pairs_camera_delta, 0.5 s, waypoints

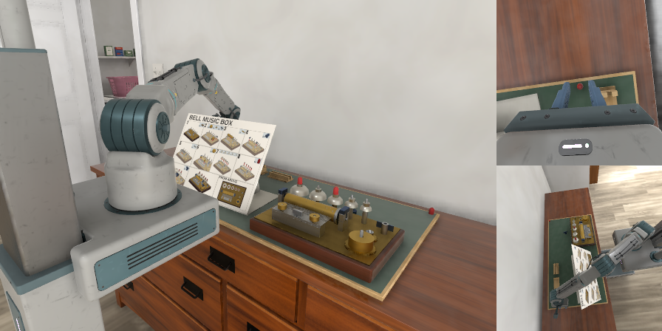R -140 -53 1424, -29 78 56, 71 -22 67, 35. Base. Camera 462, 0 -95 -31

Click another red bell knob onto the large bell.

position x=+1 y=+37 z=+13 rotation rx=+0.2 ry=+0.0 rz=+0.0 | base forward=+0 left=+0 turn_left=+0.0
